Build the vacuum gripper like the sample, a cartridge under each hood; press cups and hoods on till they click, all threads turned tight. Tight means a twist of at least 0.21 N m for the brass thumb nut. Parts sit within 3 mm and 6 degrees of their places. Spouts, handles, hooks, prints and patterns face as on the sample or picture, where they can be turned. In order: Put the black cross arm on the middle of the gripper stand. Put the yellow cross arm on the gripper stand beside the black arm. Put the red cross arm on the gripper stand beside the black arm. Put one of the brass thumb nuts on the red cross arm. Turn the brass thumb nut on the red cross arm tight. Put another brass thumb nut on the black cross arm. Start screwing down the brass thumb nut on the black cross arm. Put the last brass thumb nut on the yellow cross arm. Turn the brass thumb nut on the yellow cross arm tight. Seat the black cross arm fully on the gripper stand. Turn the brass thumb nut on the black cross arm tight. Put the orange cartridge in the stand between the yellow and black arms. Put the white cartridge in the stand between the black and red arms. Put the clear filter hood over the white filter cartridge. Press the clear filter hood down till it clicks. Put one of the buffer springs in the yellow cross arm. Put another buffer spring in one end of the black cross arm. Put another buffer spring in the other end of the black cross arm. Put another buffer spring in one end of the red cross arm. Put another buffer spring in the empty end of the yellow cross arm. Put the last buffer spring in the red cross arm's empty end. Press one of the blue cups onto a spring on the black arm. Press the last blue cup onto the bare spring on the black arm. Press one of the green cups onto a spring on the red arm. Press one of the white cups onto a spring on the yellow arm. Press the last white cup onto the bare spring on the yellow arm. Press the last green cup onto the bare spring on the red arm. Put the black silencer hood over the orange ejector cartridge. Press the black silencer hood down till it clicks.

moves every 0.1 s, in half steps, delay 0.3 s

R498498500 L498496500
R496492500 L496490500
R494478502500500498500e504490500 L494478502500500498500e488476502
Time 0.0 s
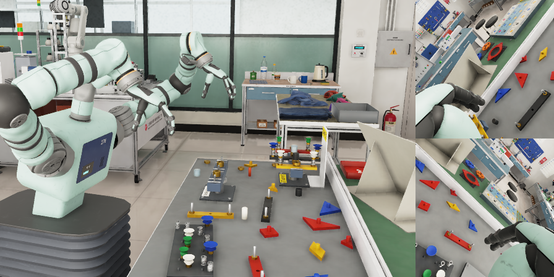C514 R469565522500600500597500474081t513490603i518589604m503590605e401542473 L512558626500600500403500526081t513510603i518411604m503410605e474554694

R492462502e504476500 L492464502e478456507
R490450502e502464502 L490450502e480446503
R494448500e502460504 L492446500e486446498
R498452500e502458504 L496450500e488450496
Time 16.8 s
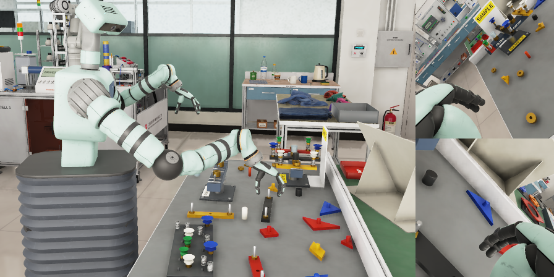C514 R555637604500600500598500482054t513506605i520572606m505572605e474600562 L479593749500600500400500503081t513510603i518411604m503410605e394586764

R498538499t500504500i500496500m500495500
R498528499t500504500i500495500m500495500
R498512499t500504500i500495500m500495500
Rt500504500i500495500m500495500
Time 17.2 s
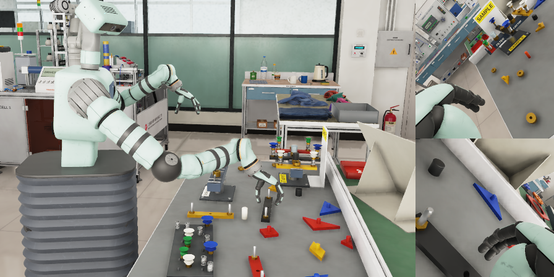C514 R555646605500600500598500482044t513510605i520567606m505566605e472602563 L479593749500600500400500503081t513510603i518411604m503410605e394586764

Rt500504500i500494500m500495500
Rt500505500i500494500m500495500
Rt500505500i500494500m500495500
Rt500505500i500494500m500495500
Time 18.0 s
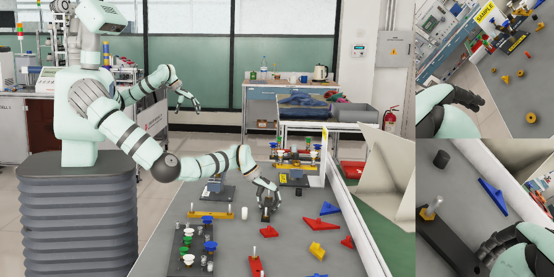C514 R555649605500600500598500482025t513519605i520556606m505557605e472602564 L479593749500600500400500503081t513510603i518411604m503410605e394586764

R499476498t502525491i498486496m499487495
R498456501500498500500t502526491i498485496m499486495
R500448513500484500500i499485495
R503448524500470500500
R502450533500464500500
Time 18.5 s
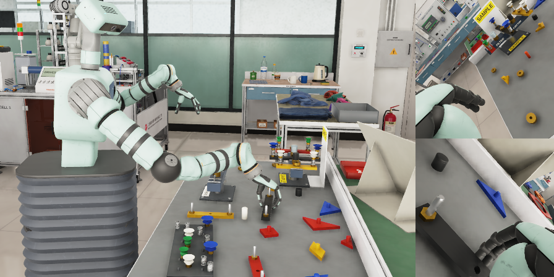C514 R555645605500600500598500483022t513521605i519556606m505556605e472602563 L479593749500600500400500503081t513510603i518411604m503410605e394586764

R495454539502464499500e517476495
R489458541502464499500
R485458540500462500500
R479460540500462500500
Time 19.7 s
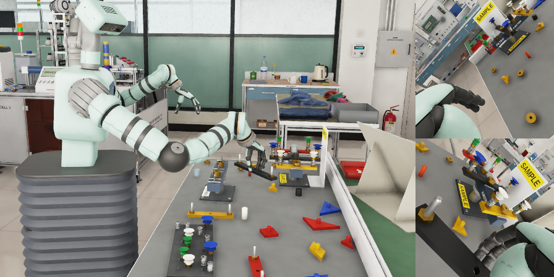C514 R544621629500600501579500561022t513520605i521555605m505555606e478593560 L479593749500600500400500503081t513510603i518411604m503410605e393586764

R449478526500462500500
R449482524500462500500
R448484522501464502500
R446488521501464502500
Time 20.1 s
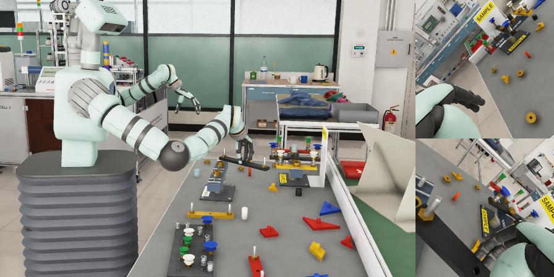C514 R534616636501600501559499581022t513520605i521555605m505555606e479592559 L479593749500600500400500503081t513510603i518411604m503410605e393586764

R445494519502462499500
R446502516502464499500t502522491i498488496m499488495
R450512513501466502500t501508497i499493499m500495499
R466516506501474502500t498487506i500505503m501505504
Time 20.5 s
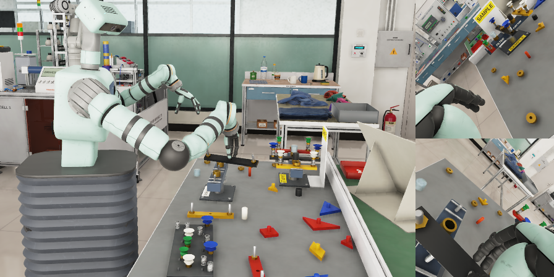C514 R522614641501600501533498594000t514539599i519545602m505545602e478592559 L479593749500600500400500503081t513510603i518411604m503410605e394586764

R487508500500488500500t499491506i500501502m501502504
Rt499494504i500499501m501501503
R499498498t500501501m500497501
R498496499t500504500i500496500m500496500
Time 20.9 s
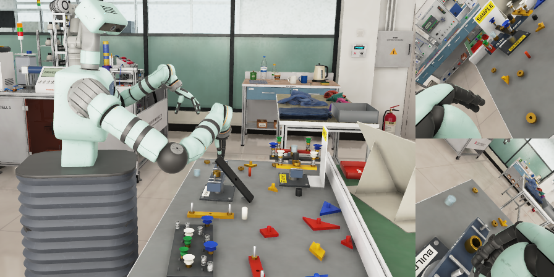C514 R515617643501600502515498599001t513533603i520548605m505546604e477594559 L479593749500600500400500503081t513510603i518411604m503410605e394586764

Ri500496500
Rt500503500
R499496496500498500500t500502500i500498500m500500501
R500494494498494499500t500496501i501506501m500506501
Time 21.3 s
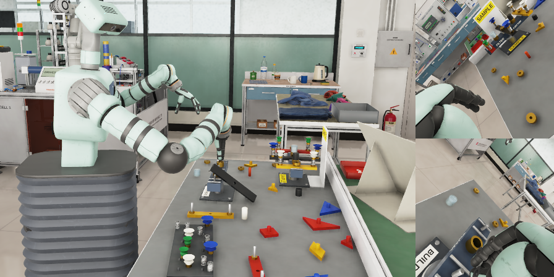C514 R515617643501600502515498599000t513534604i520544605m506543605e478594559 L479593749500600500400500503081t513510603i518411604m503410605e394586764

R505490490491488498500t500486501i501515501m501516501
R512490486487482500500t500481500i501520500m500520499
R517492480484476501500i500516499
R518496476481472499500i499509499
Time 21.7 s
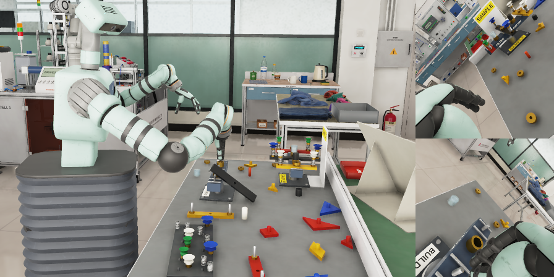C514 R516616642501600499511501599004t513531605i521547606m506548606e479592560 L479593749500600500400500503081t513510603i518411604m503410605e394586764

R518500476482472501500
R518500476482474503500
R518502476480474504500
R518504476480472504500
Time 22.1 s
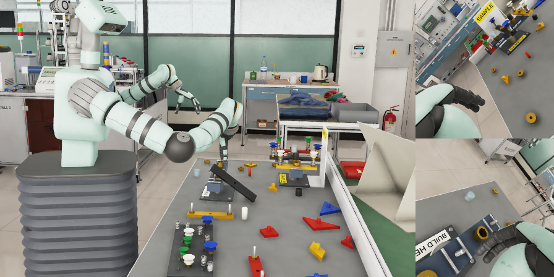C514 R520616637502599486491514599035t513516605i520563605m506563605e483585563 L479593749500600500400500503081t513510603i518411604m503410605e394586764

R518504476480472504500
R518506478481474506500
R516510478481474506500
R515512479481476506500
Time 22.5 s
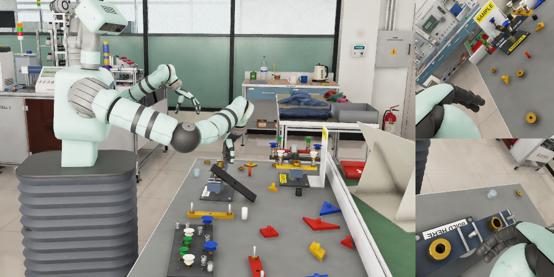C514 R524617632503596472470528591035t513515605i520563605m506563605e487579569 L479593749500600500400500503081t513510603i518411604m503410605e394586764

R511510482483480507500
R507508489487484506500
R501506496492490502500
hold
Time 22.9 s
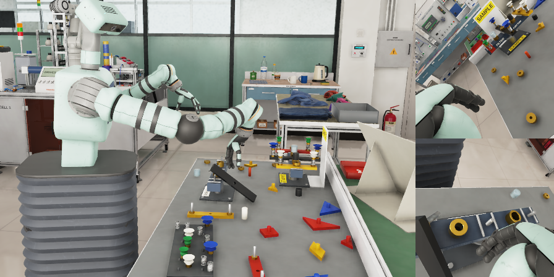C514 R528620628504592461454537581035t513515605i520563605m506563605e488575575 L479593749500600500400500503081t513510603i518411604m503410605e393586764

R497498497
hold
hold
R500512492t500505500i500496500m500496500
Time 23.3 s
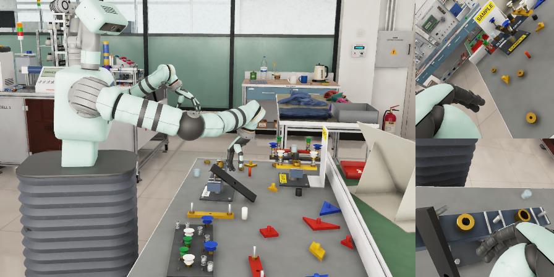C514 R529621627505590456448539576035t513515605i520563605m506563605e489574580 L479593749500600500400500503081t513510603i518411604m503410605e393586764

R500526487499500498500t500506500i500495500m500495500
R499532484i500495500
R501534481499500498500i500498500m500499500
R501530483t501511498i499495499m500495499
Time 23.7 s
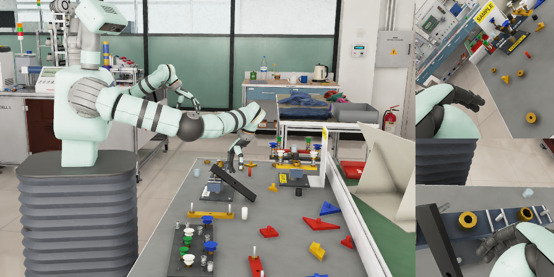C514 R529624626505590456448540576030t513518605i520560605m506561605e488576579 L479593749500600500400500503081t513510603i518411604m503410605e393586764

R498524486499500498500t499500500i500499500m500499500
R498520486t500499500
R499514490
R498506492i500501500
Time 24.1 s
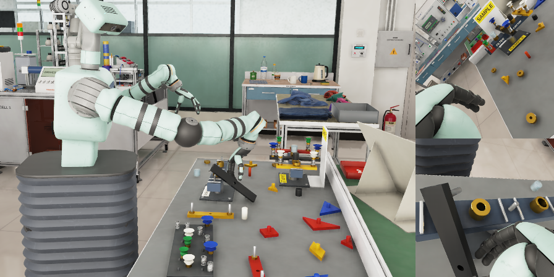C514 R529632623506589456449541576018t513526604i520556605m506557605e487579578 L479593749500600500400500503081t513510603i518411604m503410605e393586764

Rt500499500
hold
R499498498
hold
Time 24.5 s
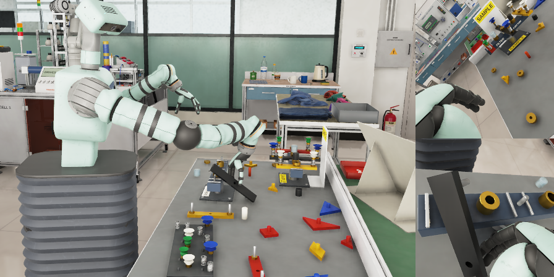C514 R529634621506589456449541576023t513521604i520557605m506558605e487581577 L479593749500600500400500503081t513510603i518411604m503410605e393586764

R498496499
Rt500503500i500498500m500498500
Rt500505500i500496500m500495500
Ri500496500
Rt500504500i500495500m500495500
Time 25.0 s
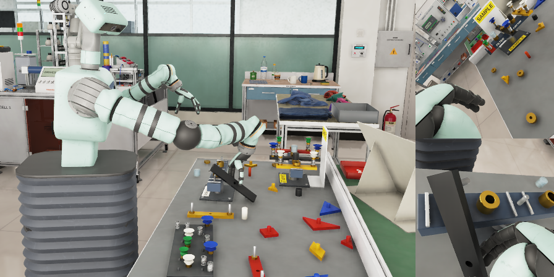C514 R530634621506589456449541576023t513522604i520557605m506558605e487581577 L479593749500600500400500503081t513510603i518411604m503410605e393586764

Rt500504500i500495500m500495500
Rt500504500i500495500m500495500
Rt500504500i500495500m500495500
Rt500504500i500495500m500495500
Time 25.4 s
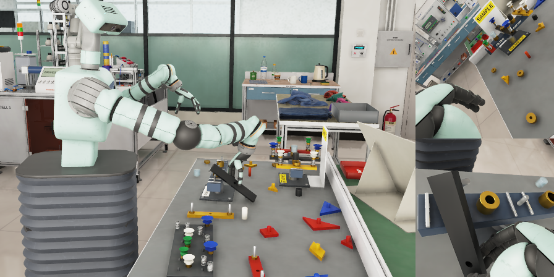C514 R530634621506589456449541576012t513527604i520552605m506552605e487581577 L479593749500600500400500503081t513510603i518411604m503410605e393586764

Rt500499500m499500500
Rt501510496i499496498m499496497
R499494498t502521491i498492496m499492495
R508484498t503528487i497489494m499488493
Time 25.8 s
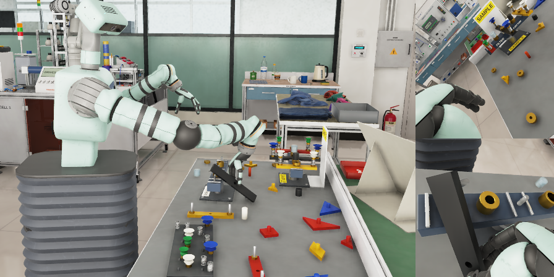C514 R530634621506589456449541576007t513528605i520548606m506548606e487581577 L479593749500600500400500503081t513510603i518411604m503410605e393586764

R516472497502502499500t503525488
R520468498510506493500t503524489i498487495
R523470499518510484500i498487494
R525476499523512479500i498486494
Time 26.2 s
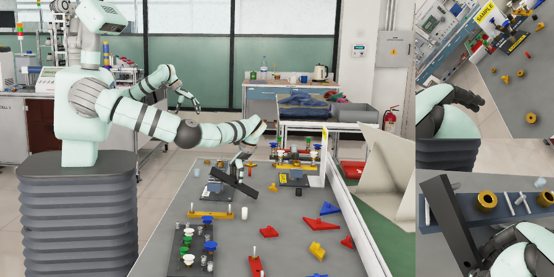C514 R532632621506590456449541576004t513531604i519548605m504548604e487579578 L479593749500600500400500503081t513510603i518411604m503410605e393586764

R528476502525512478500
R528484504527514479500
R530492508529514479500
R530502510527514479500
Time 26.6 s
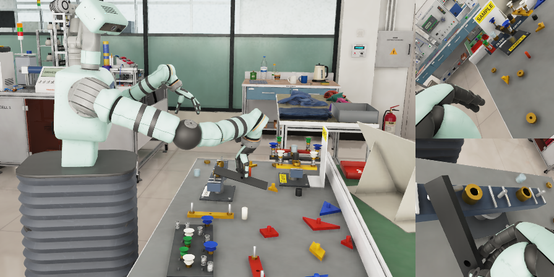C514 R538627622516594470461534586004t514531604i520548605m504547604e487580571 L479593749500600500400500503081t513510603i518411604m503410605e393586764

R528508508528514481500
R523516508530514481500t501524489m501489495
R521522506530514483500
R516526506530514483500
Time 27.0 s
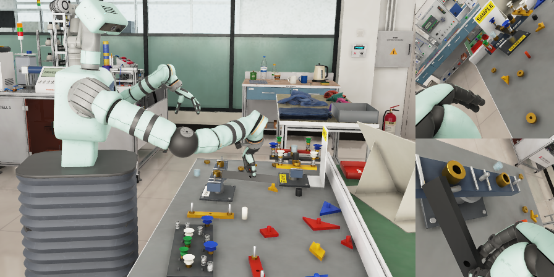C514 R546627625528595488475519595004t514531604i520548605m504547604e484585566 L479593749500600500400500503081t513510603i518411604m503410605e393586764

R512530505531512484500
R507534504533512484500
R505536503533512486500
R502536499531512486500
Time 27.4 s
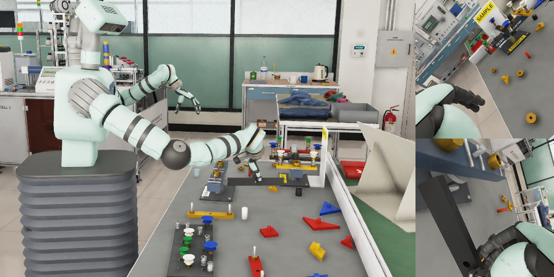C514 R550633627539592506487499599004t513531604i521548605m506548605e478595563 L479593749500600500400500503081t513510603i518411604m503410605e393586764

R499534498529512487500
R498524499522508491500
R497514497513506496500
R498506499
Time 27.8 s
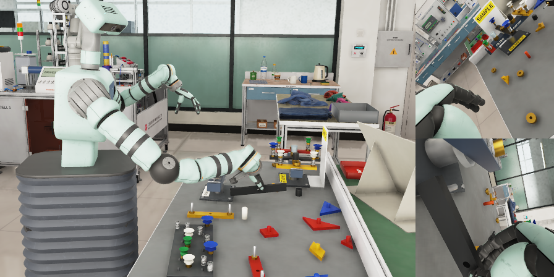C514 R552641628550584523495477597004t513531604i521548605m506548605e469605563 L479593749500600500400500503081t513510603i518411604m503410605e393586764

R498500499502500499500
hold
hold
R498492492500506500500
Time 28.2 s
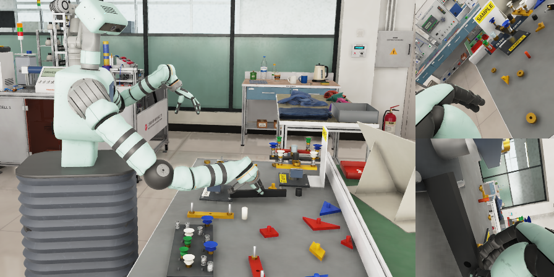C514 R552644629552581527496471596004t513531604i521547605m506548605e467608564 L479593749500600500400500503081t513510603i518411604m503410605e394586764

R500486485501512502500
R505486475501520502500
R507490467501528502500
R507494460502530501500
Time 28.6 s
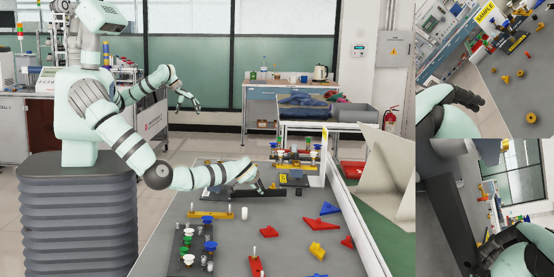C514 R552643627552582524501471596004t513531604i521547605m506548605e466608562 L479593749500600500400500503081t513510603i518411604m503410605e394586764

R507498460502530501500
R507504462502530501500
R507508469502526499500
R502510480501518498500
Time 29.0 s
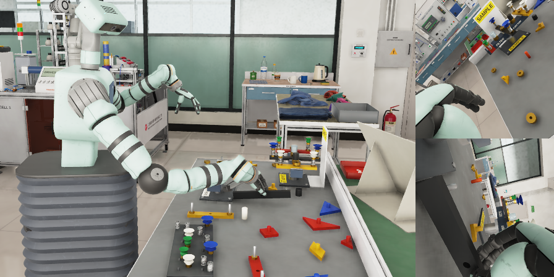C514 R555642619555582513522470593004t513531604i521547605m506548605e462610558 L479593749500600500400500503081t513510603i518411604m503410605e394586764

R500508492502512499500
R499506496
R498504499
hold
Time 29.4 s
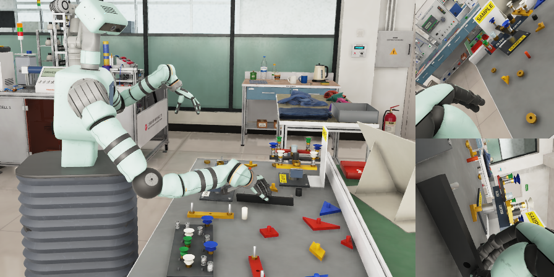C514 R556645614557582506535469588004t513531604i521547605m506548605e459613558 L479593749500600500400500503081t513510603i518411604m503410605e394586763

hold
Rt503523489m498488493
hold
R499496498t502518493i497490496m499490495
R498496494497500505500t501506498i499497499m501496499
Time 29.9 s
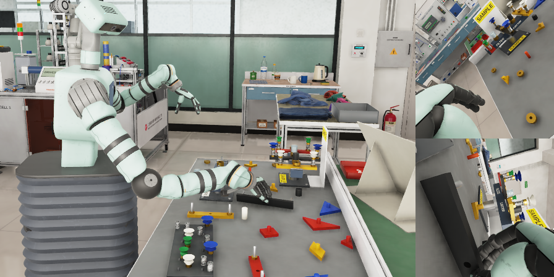C514 R556646614557582506536469588004t513531604i521547605m506548605e459613559 L479593749500600500400500503081t513510603i518411604m503410605e394586764

R496494493498498513500t500499500i500501500m502501500
R495492491498498521500i501501500m501502500
R496492487496498528500t500499500i501502500m501503500
R495492485495496533500t500499500i500502500m501503500
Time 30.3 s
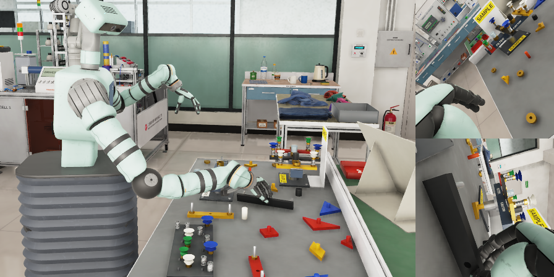C514 R556646614554584505537471588006t513530604i520548605m504548605e460612558 L479593749500600500400500503081t513510603i518411604m503410605e394586764

R493492483494496535500t500495500i500505500m501506500
R493492483494496535500t500488500i499512500m500511500
R495492485495496533500t500482499i499517499m500515500
R495492485497496532500t500487500i499512500
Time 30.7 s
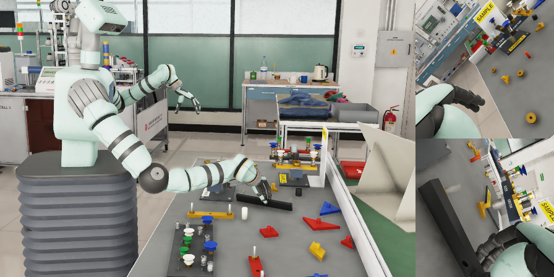C514 R554645611534594503540482590011t513527604i521551605m506551605e467606557 L479593749500600500400500503081t513510603i518411604m503410605e394586763

R495492485497496530500t500493500
R495492489498496521500
R496494495498498515500
R497496497
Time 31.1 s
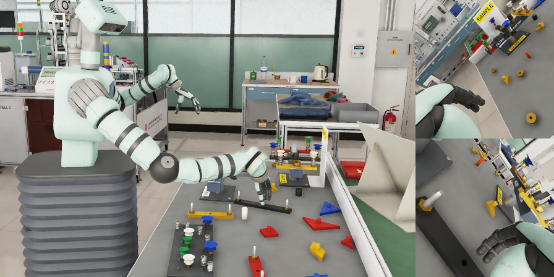C514 R553645608510600501540495592041t513512604i520566605m506566605e474598560 L479593749500600500400500503081t513510603i518411604m503410605e394586763

hold
hold
hold
R497492511500504500500
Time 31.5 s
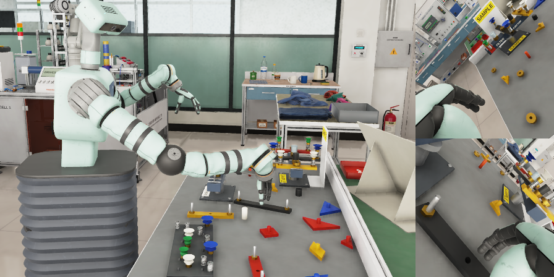C514 R552644607500600500539500592043t513512604i520567605m506567605e477596561 L479593749500600500400500503081t513510603i518411604m503410605e393586764

R494490523500508500500
R495506518500508500500
R497522509502506499500
R497524503
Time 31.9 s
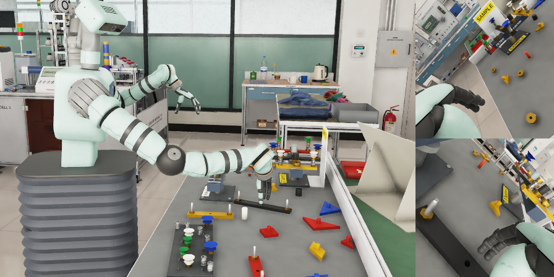C514 R552643609500600500542500591043t513512604i520567605m506567605e476596562 L479593749500600500400500503081t513510603i518411604m503410605e393586764

R498520499
R499510498
hold
R498496499
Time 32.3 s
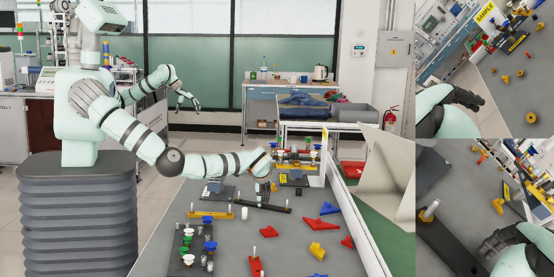C514 R551649611500600500544500590043t513512604i520567605m506567605e476598564 L479593749500600500400500503081t513510603i518411604m503410605e394586764

hold
Rt500503500i500497500m500497500
Rt500506500i500495500m500495500
hold
Ri500495500m500495500
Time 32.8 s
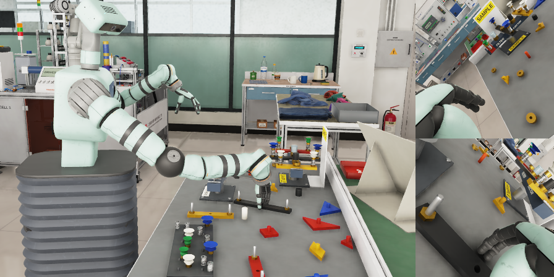C514 R552649611500600500544500590043t513512604i520567605m506567605e475598564 L479593749500600500400500503081t513510603i518411604m503410605e393586764

Rt500504500i500495500m500495500
Rt500504500i500495500m500495500
Ri500495500m500495500
Rt500504500i500497500m500495500
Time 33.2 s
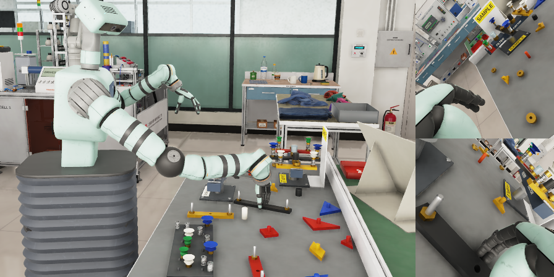C514 R552649611500600500544500590030t513517604i520560605m506560605e475598564 L479593749500600500400500503081t513510603i518411604m503410605e394586764

Rm499498499
Rt501513497i499493498m499494497
Rt502522493i499489497m499490496
Rt502525491i499487496m499488495
R498494499t502525491i499486496m500487495
R498478499
R498456499
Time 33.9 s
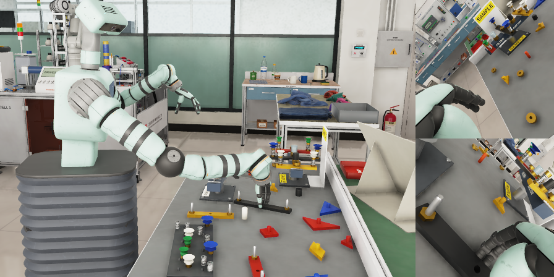C514 R552649611500600500544500590023t513522604i520557605m505557605e475598564 L479593749500600500400500503081t513510603i518411604m503410605e393586764

R494426502500496500500
R490404507500490500500
R479398515500486500500
R468402524502486499500
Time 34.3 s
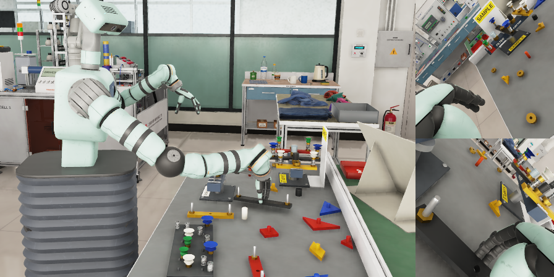C514 R551641611500600500543500590022t513522604i521556605m506557605e476596561 L479593749500600500400500503081t513510603i518411604m503410605e393586764

R453414537502486499500
R442428549501486502500e504494501
R432446558501486502500
R425462562502486501500
